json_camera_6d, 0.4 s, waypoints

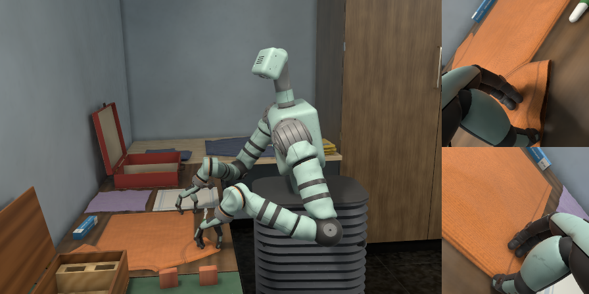R -131 258 1596, 4 97 23, -100 5 -5, 35, tips 13 16 104, 18 64 105, 3 63 105. L -36 322 1308, 3 97 23, 98 2 -20, 36, tips 13 -14 104, 18 -63 105, 4 -63 105. Base. Camera 625, -3 -97 -23
{"right": {"position": [-0.131, 0.258, 1.596], "rotation": [0.056, 0.225, -0.973, -0.998, 0.053, -0.045], "gripper": 0.035, "thumb": [0.013, 0.016, 0.104], "index": [0.018, 0.064, 0.105], "middle": [0.003, 0.063, 0.105]}, "left": {"position": [-0.036, 0.322, 1.308], "rotation": [0.201, -0.230, 0.952, 0.979, 0.015, -0.203], "gripper": 0.036, "thumb": [0.013, -0.014, 0.104], "index": [0.018, -0.063, 0.105], "middle": [0.004, -0.063, 0.105]}, "base": [0.000, 0.000, 0.000]}

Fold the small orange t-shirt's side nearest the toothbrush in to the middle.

{"right": {"position": [-0.135, 0.261, 1.597], "rotation": [0.056, 0.225, -0.973, -0.997, 0.060, -0.043], "gripper": 0.023, "thumb": [0.013, 0.022, 0.104], "index": [0.018, 0.057, 0.105], "middle": [0.003, 0.056, 0.105]}, "left": {"position": [-0.039, 0.325, 1.309], "rotation": [0.201, -0.232, 0.952, 0.979, 0.012, -0.204], "gripper": 0.025, "thumb": [0.013, -0.019, 0.104], "index": [0.018, -0.056, 0.105], "middle": [0.004, -0.056, 0.105]}, "base": [0.000, 0.000, 0.000]}
